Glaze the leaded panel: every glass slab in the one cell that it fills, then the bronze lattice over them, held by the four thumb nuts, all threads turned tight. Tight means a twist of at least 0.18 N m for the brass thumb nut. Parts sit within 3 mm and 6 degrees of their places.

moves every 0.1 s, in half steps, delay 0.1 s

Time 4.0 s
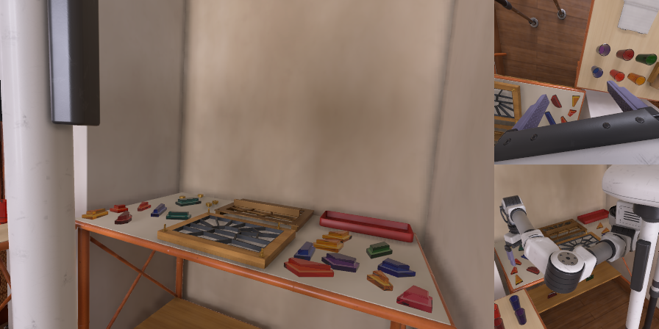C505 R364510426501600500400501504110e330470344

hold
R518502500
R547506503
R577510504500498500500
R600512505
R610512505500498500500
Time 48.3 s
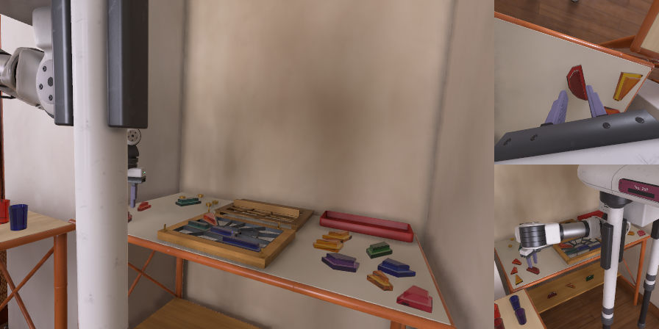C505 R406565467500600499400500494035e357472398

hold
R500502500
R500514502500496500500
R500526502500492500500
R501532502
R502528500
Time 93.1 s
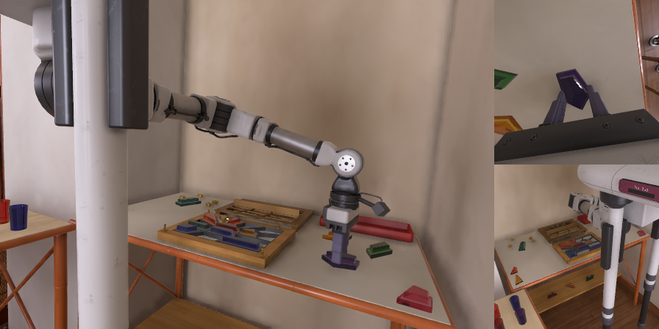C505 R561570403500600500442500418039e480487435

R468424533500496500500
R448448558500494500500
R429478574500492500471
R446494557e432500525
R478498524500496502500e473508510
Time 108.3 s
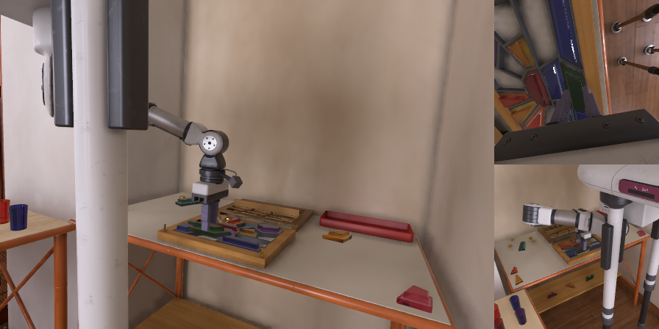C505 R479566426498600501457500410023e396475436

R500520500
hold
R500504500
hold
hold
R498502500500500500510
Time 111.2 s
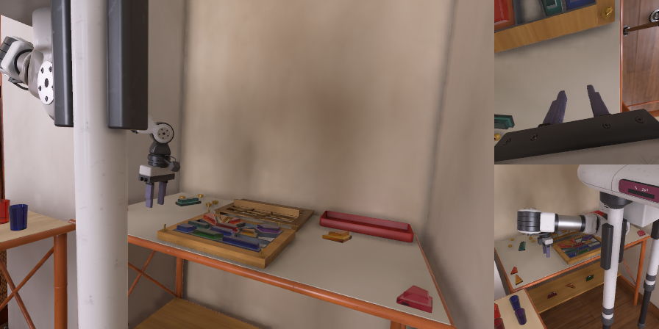C505 R429561464493600503455500411040e367465411

R413500566501500502500
R411500565503502505500
R412500568
R415502566
R420506561501500502500
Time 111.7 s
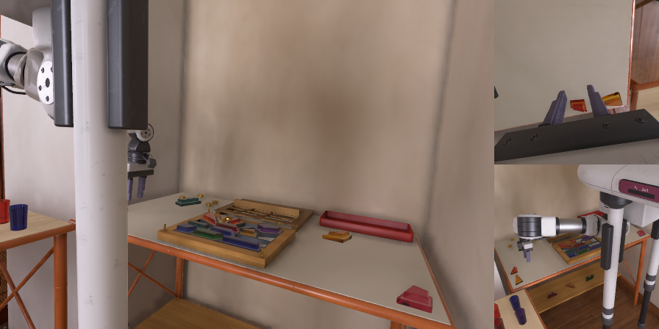C505 R405561481490599505454500411040e364469408

R435516549
R455522533
R477516517
hold
hold
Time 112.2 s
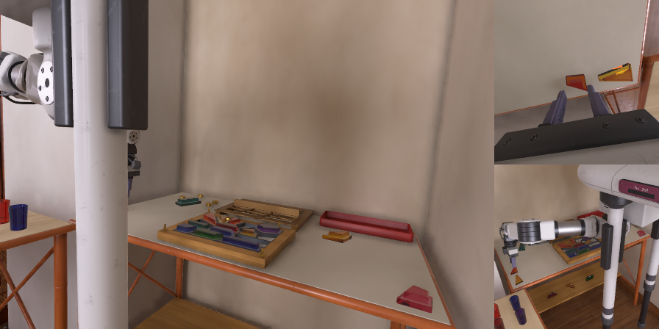C505 R391565492490599505454500411040e364474410

R500500500
R500502500
R500514500
R502526500500502500500
R502532500
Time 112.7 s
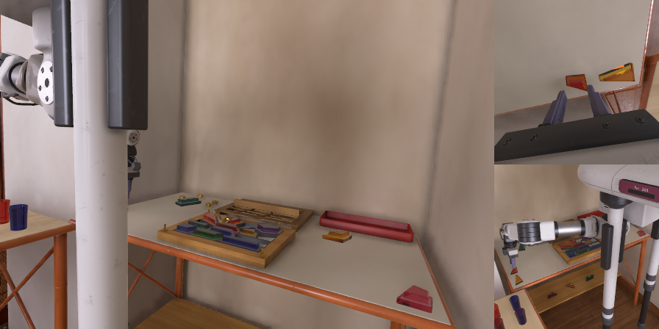C505 R391566492489599506454500411040e364475410

R500530500
R500526500
R500522500
hold
hold
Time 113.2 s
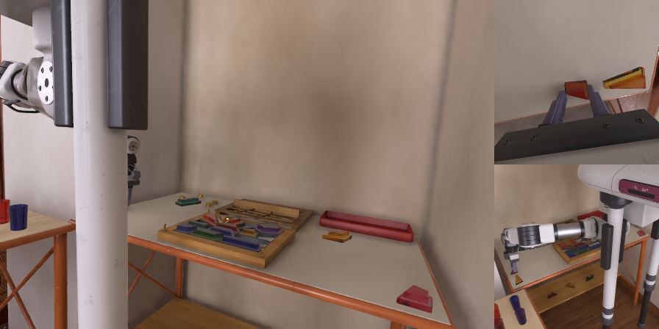C505 R391573492489599506454500411040e365479411

R500502500500500500460
hold
hold
hold
hold
hold
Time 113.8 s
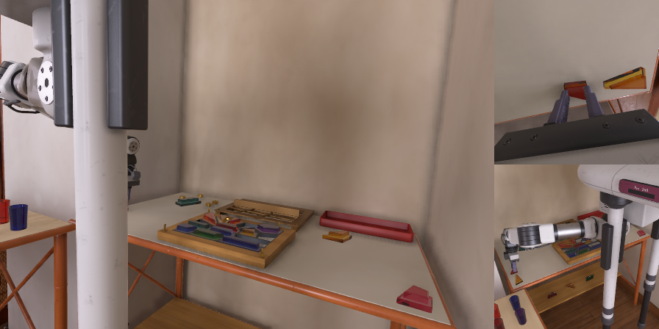C505 R391573492489599506454500411028e365479412

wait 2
R500476498
R505446497
R518426492500494500500
R539424484500484500500
R564448472500464500500
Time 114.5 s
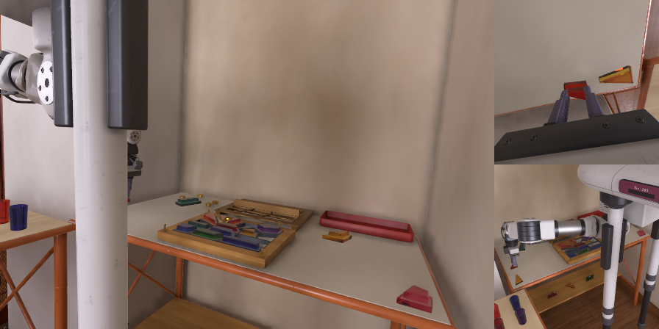C505 R393562491489599505456500410028e364474410

R587474461500448500500
R599494455500436500500
R601498454500430500500
R601500454500426500500
R601500454500426498500
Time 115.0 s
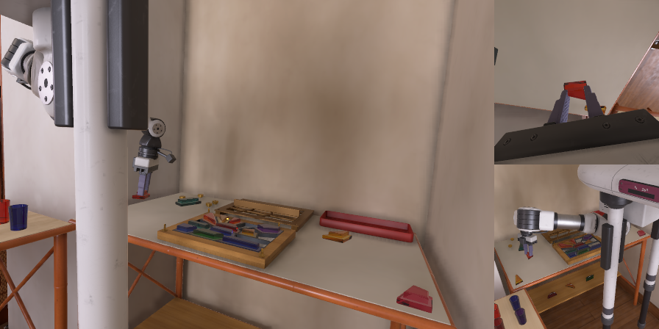C505 R417557481487599499507500400028e370465414

R603500454500426498500
R603500454498426500500
R603500454498426500500
R603500454500426498500
R603500454502426499500
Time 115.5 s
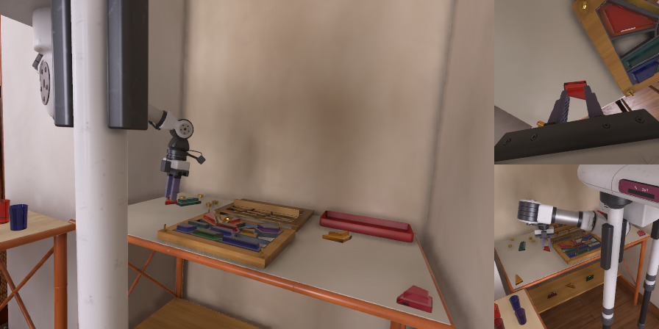C505 R444557469491599491568500427028e380463424

R603500456500426500500
R603500454500426500500
R603500456500426500500
R605500455500426498500
R605500457500426498500
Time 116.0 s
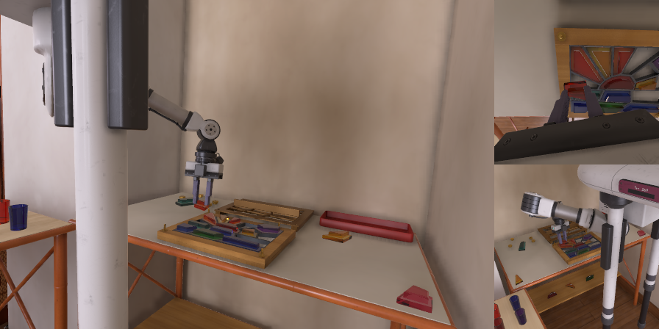C505 R472557457497599488599501485028e394461432

R603500456500428498500
R602500458500432500500
R598504457500446500500
R591508462500462498500
R568522471500480498500e558516518
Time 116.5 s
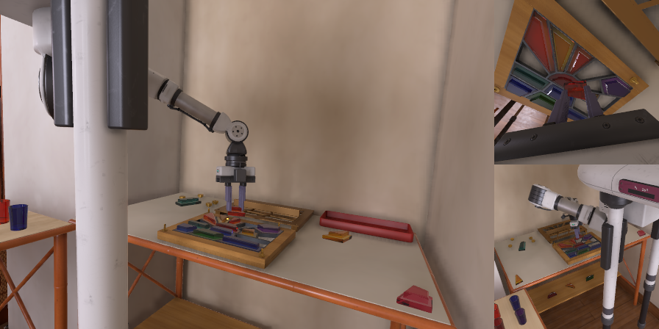C505 R498558446505599489591500541028e413459439

R545530482500492500500e540526515
R523522491
R507508497
hold
hold
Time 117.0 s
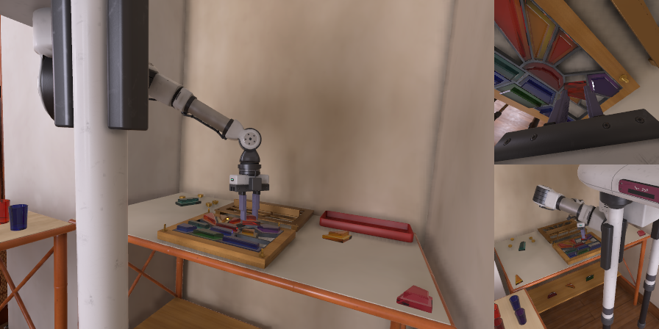C505 R507562442505599489589500546028e422463442

R498512500
R498524501
R500526502
R500524502
R500524500
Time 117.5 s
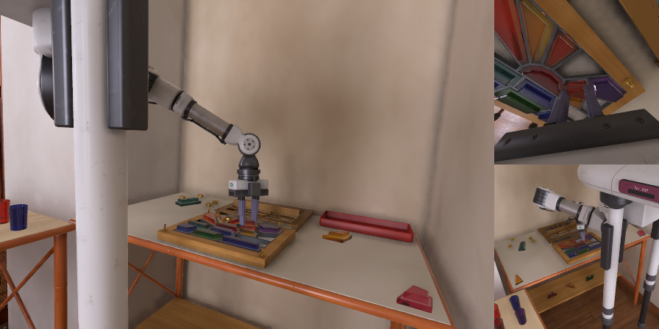C505 R506567442505599489589500546028e423465443

R500522500
R500514500
hold
hold
hold
R500502500500500500510
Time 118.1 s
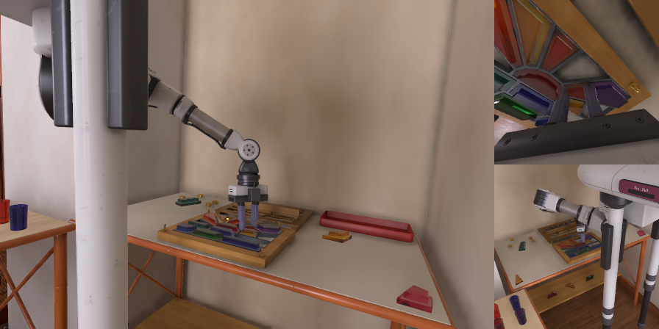C505 R506570442505599489589500546028e424468444

R500502500500500500508
hold
hold
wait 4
R502476500
R512452501
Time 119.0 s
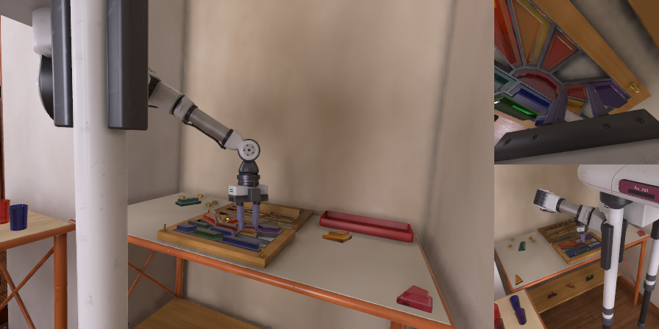C505 R507570443505599489589500546037e424468444

R544450504500494500500
R581466507502486500518
R603486508503480503500
R609496509505474503500
R609500509505472503500
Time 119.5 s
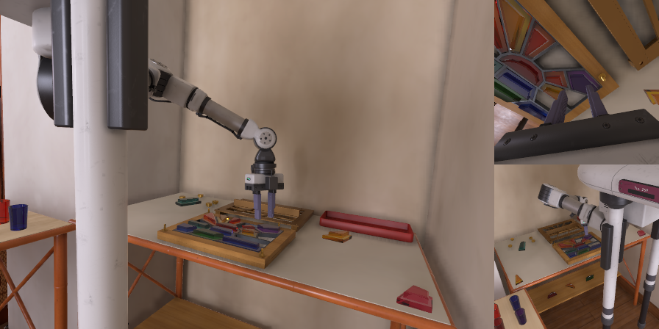C505 R521561444505599491584500554039e435464444

R608498511505472503500
R608500511505474503500
R607500509505474503500
R607500509505472503500
R609500509505472503500
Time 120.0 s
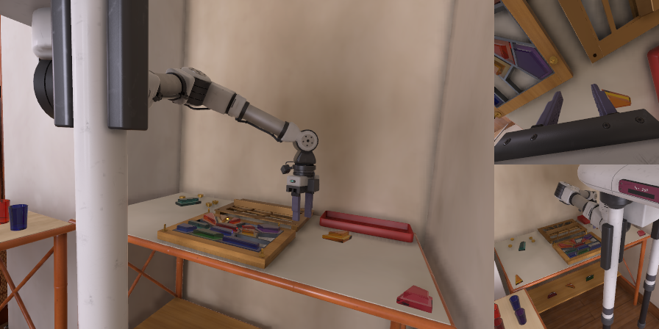C505 R550561447503600496569501573054e463470441

R605502508505476503500
R599506509503480503500
R576516508502486500500
R552524506502494500500
R526520504
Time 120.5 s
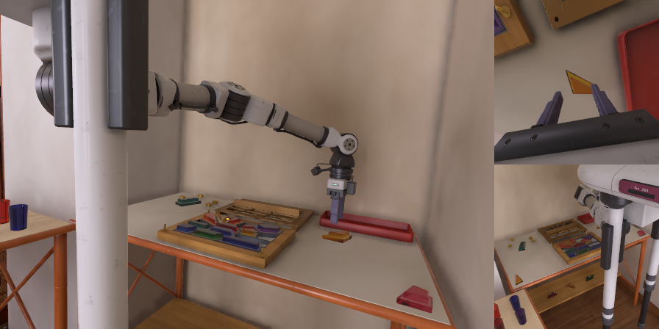C505 R575563449500600499552501585054e490480428

R510508502
hold
hold
R500514500
R500526502500498500500
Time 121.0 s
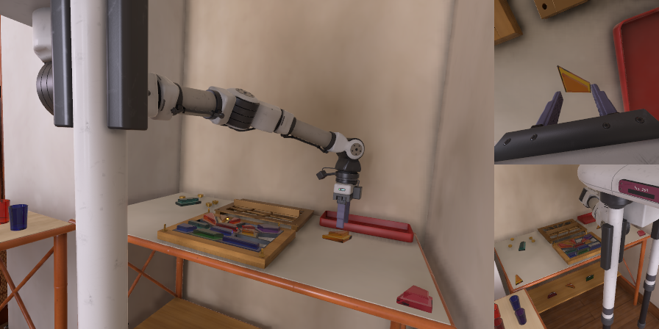C505 R579565449500600500552500585054e494484425

R498532501
R500530500
R500526500
R500522500
R500514500
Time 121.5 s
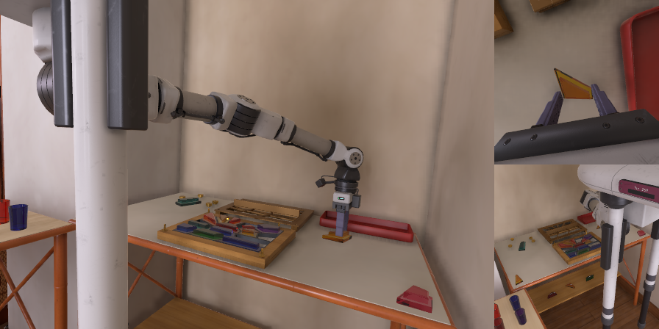C505 R579572450500600500551500586054e495488425

hold
R500502500
R500502500500500500460
R500502500500500500460
R500502500500500500460
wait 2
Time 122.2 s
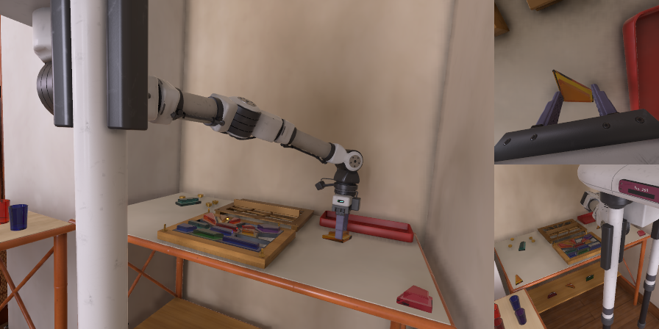C505 R579574450500600500551500586048e495489424

R500502500500500500460
R500502500500500500490
R500502500500500500490
R500502500500500500490
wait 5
R500474500
R496444499500504500500
R481422502500524500500
R460424503500550500500
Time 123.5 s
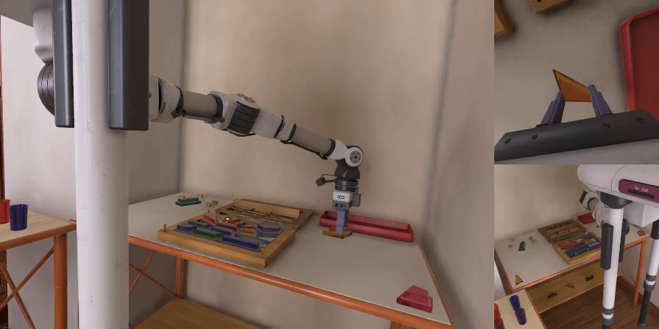C505 R578569449500600500552500585045e494485425

R442446503500574500500
R429474504500590500500
R425492503500596502500
R425496503500598502500
R426498501500598502500
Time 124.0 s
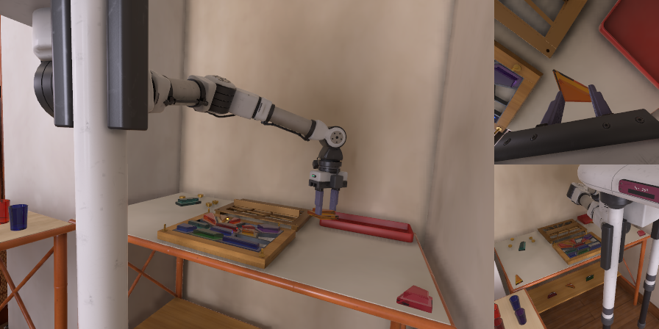C505 R563557450500600500594500534045e477474436

R423500503500598500500
R423500505500598500500
R423500503500600502500
R425500503500600502500
R425500503500598502500
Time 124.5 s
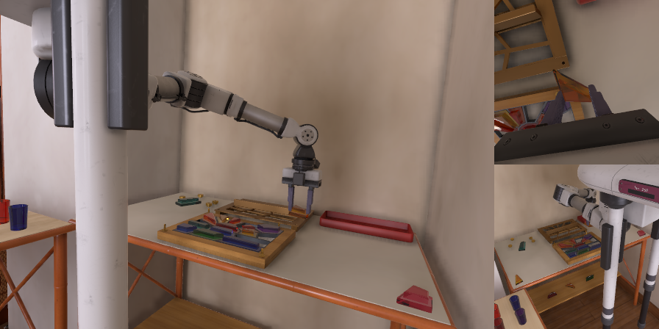C505 R543557451500600501585500447045e456471443

R423500503500598502500
R423500503500598502500
R425500503500598500500
R423500503498598500500
R419504504500592502500
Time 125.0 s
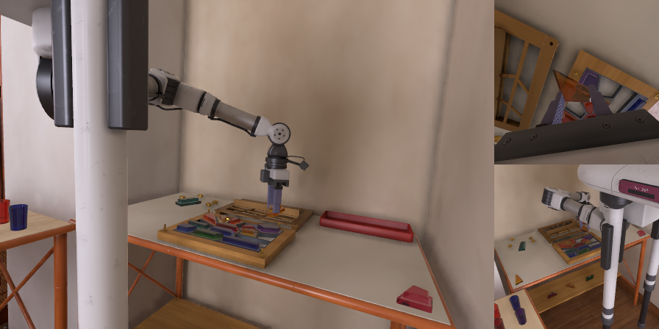C505 R523557451501600501512501401044e436470445

R417510503500580502500
R432522503500552502500
R452532501500522500500
R478524499
R494510501
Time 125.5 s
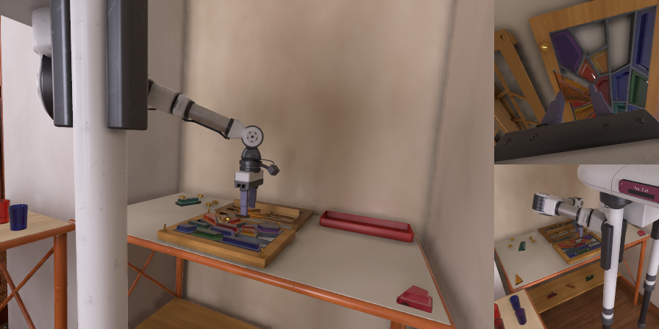C505 R505561452501600500456500410045e419471444

R500500500500500502500
hold
R500498500500500500500
R500502500
R502512500
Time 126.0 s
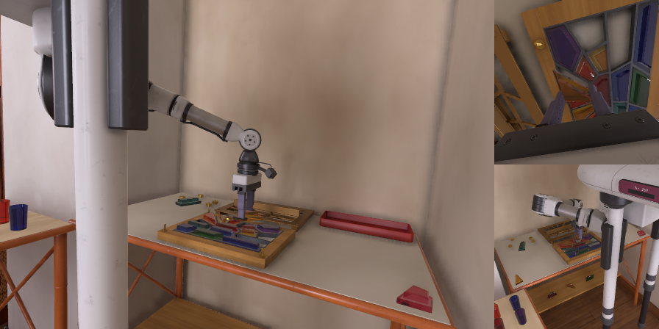C505 R504562452500600500455500410045e419472444

R502522500500498500500
R502526500
R502524500
R500522500
R500522500
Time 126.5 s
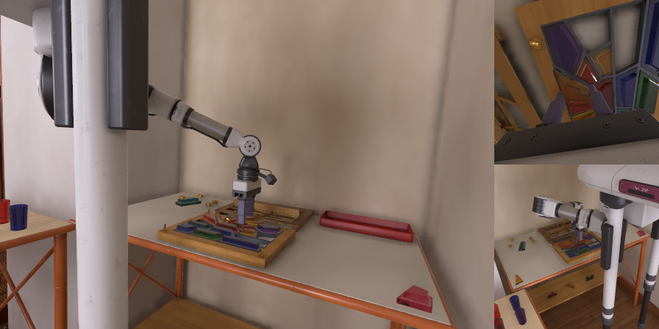C505 R504567452500600500456500410045e420475444

hold
R498522500
hold
hold
R498506500
R498490500
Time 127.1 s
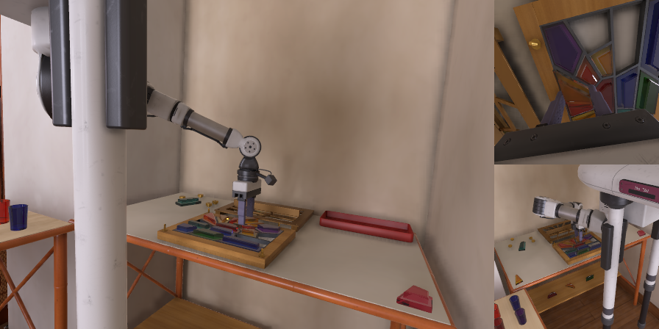C505 R504568452500600498456499410044e420476445

R500474500
R500464500
R500474500
hold
hold
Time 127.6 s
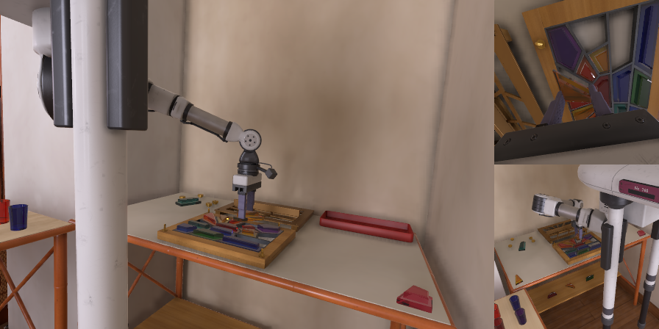C505 R504562452500600500456500410044e419472444

hold
R500512500
R500524500
R500528500
R500524500
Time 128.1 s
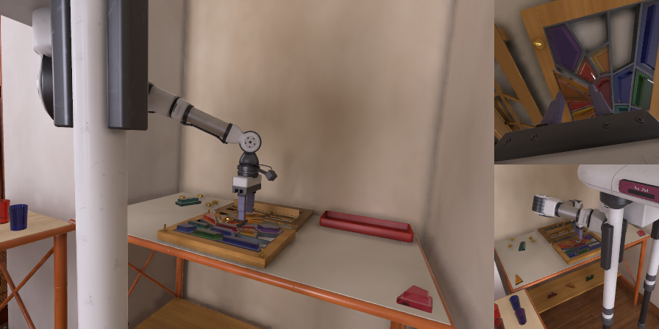C505 R504565452500600500456500410045e419473444

R500522500
R500522500
hold
R500522500
hold
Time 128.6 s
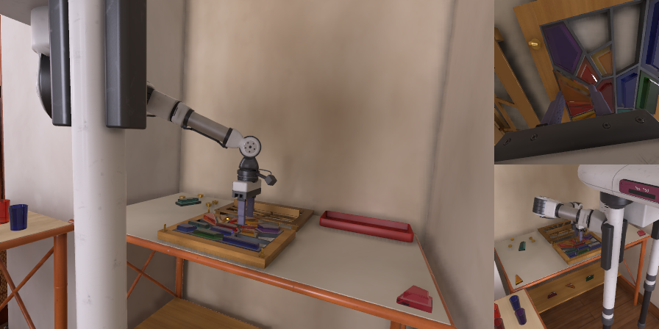C505 R504568452500600498456499410044e420476445

hold
R500506500
R500490500
R500474500
R498464500
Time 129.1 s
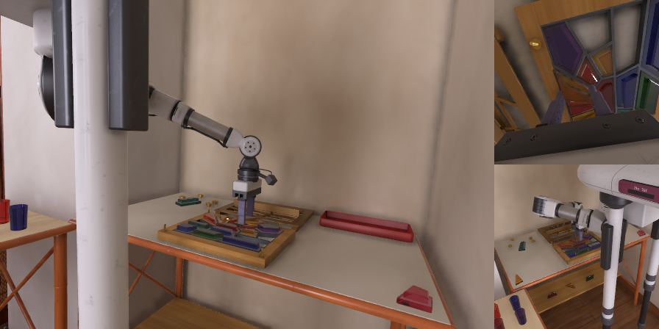C505 R505567452500600500456500410044e420475444

R500474500
hold
hold
hold
R498512500
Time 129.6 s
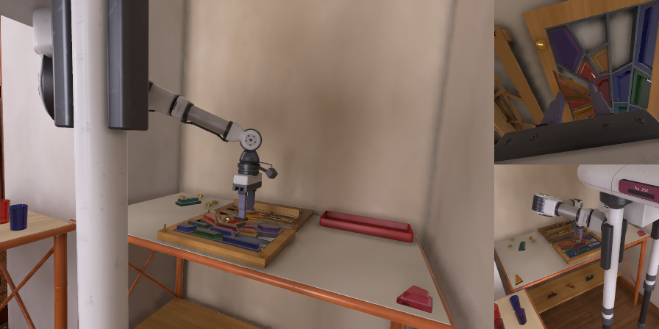C505 R505562452500600500456500410044e419472444

R498524500
R498528500
R500524500
R500522500
R500522500
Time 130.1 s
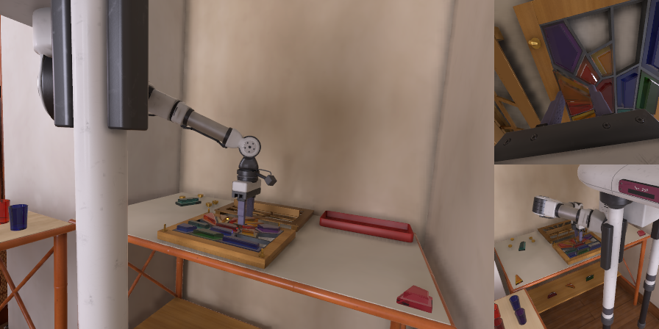C505 R504568452500600500456500410045e420475444

R500522500
hold
hold
R500506500
R500488500
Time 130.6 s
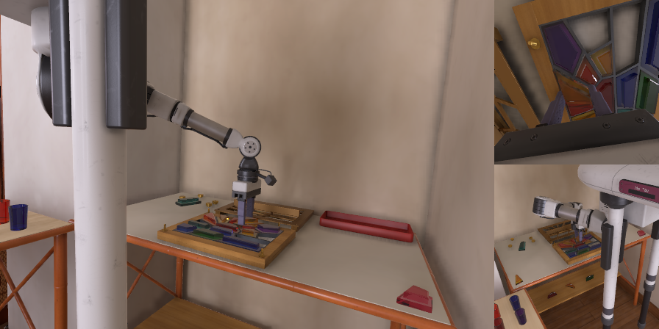C505 R504568452500600498456499410044e420476445

R500474500
R500464500
R500474500
hold
hold
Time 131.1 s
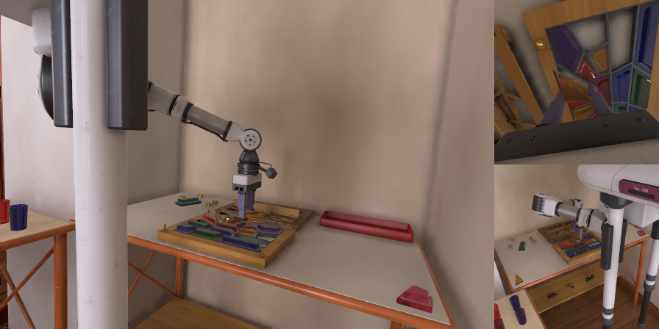C505 R504562452500600500456500410044e419472444

hold
R502512499
R502524499
R502528500
R500524500
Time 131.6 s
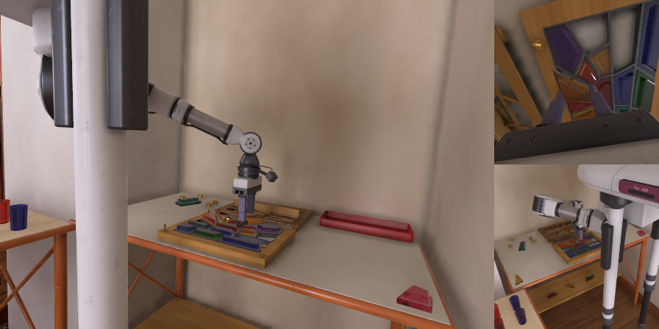C505 R505566452500600500456500410044e420473444

R500522500
R498522500
R498524500
hold
hold
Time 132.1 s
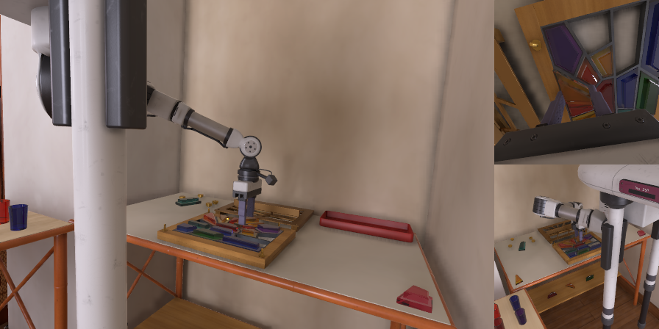C505 R505568452500600498456499410044e420475445

R498498500
R500472498
R517446488
R538436476
R562458461
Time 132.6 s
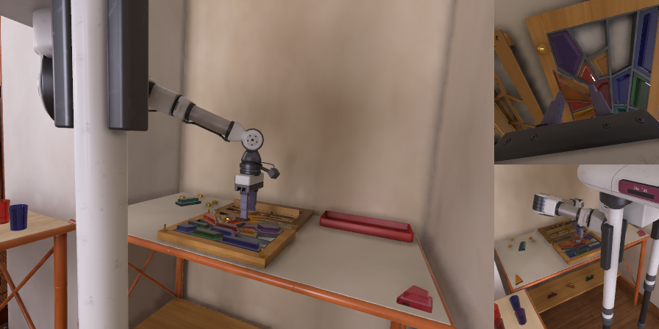C505 R507560450500600500456500410044e421472444

R581484453
R589496445
R591498443
R589498445
R589502445
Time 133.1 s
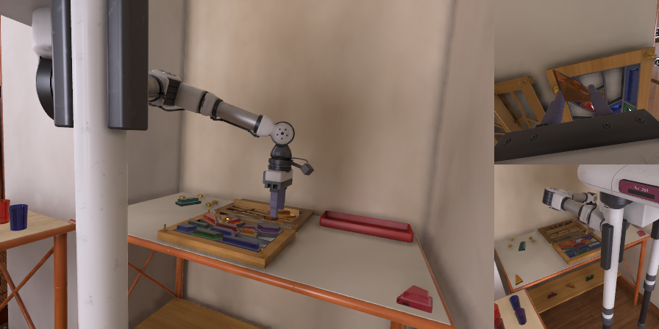C505 R529557437500600500456500410044e440471445

R586506446
R579516451
R562534463
R543548475
R524552485
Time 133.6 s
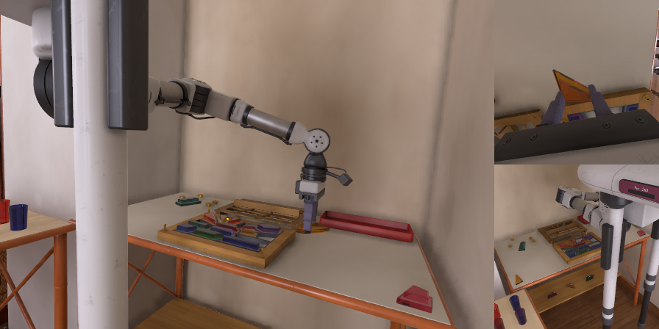C505 R548562425500600500456500410044e462475442

R510548492
R502536499
R500524500
R500516500
R500514500
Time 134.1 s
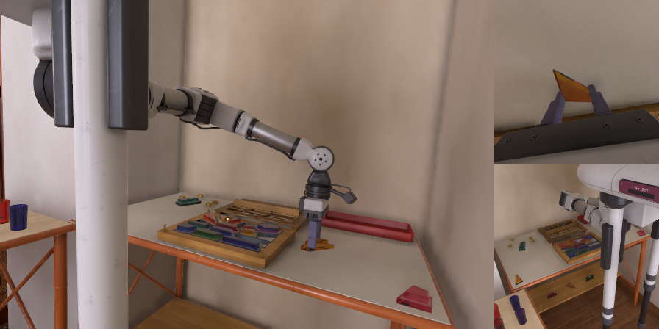C505 R551572424500600500456500410044e467482441

R500510500
hold
hold
R498502501500500500510
hold
hold
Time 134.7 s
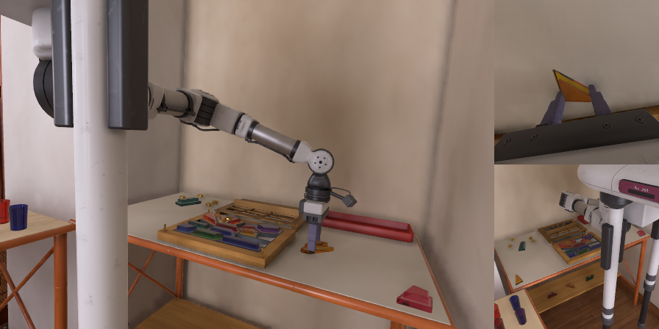C505 R551574424500600500456500410045e467483441

R500502500
hold
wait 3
R500478500
R500454500500494500500
R502448500500462500500
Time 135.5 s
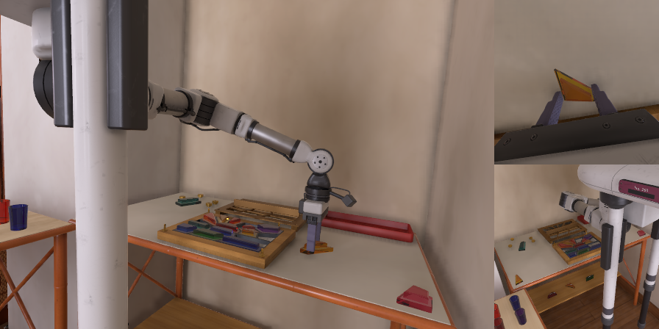C505 R550572424500600500456500410055e467482441

R504458501500428500486
R505468505500408500500
R506476510500408500500
R508500510500428500500
R508524508500454500500
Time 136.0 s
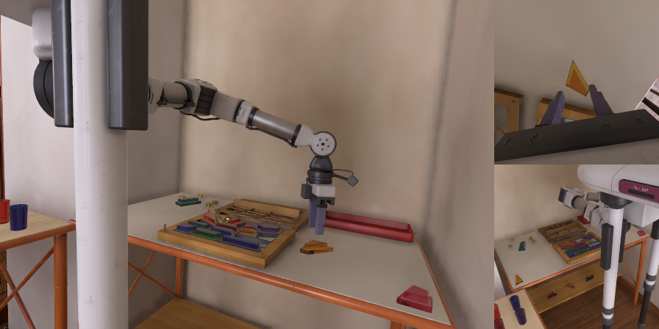C505 R551562425500600500515500401041e466475441

R505524505500478500500
hold
R500500500
hold
R500502500500500500500
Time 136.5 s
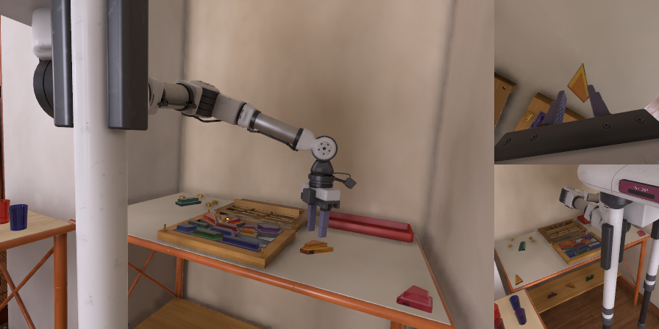C505 R552565426500600500536500407041e467477440

R500514498500498500500
R499524496500496500500
R499530496
R498528500
R500526500
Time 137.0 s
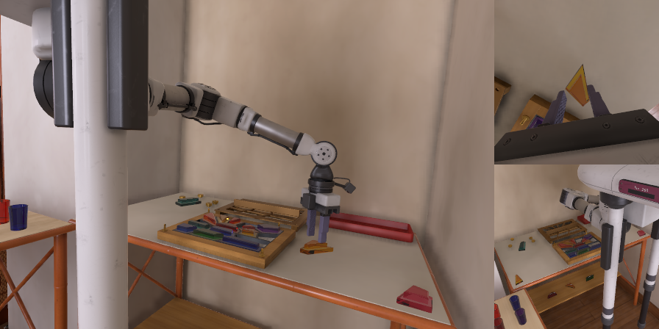C505 R552569426500600500538500407041e468479440

R500522500
R500514500
hold
R500502500500500498460
hold
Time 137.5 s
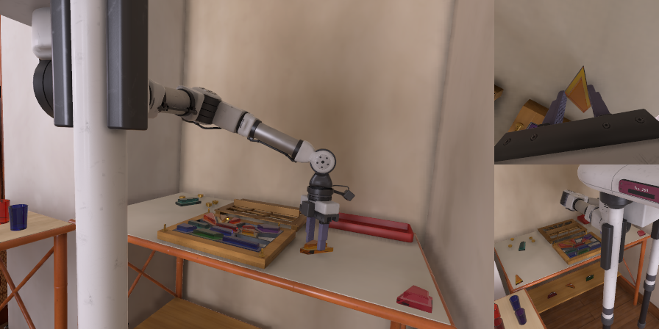C505 R552574425500600500538500407041e469482440

hold
hold
R500502500
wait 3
R500474500
R498446501
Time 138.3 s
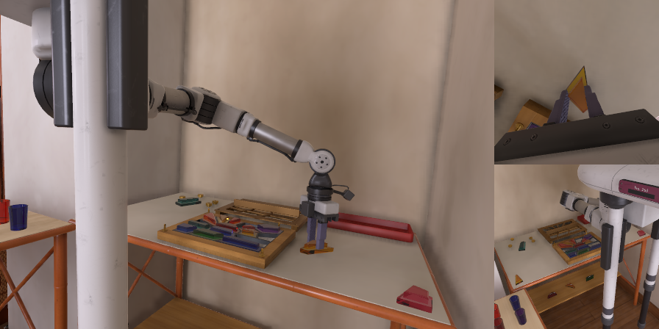C505 R552573426500600500538500407029e468482440

R483424510
R464424522
R439446539
R420474551
R409492557
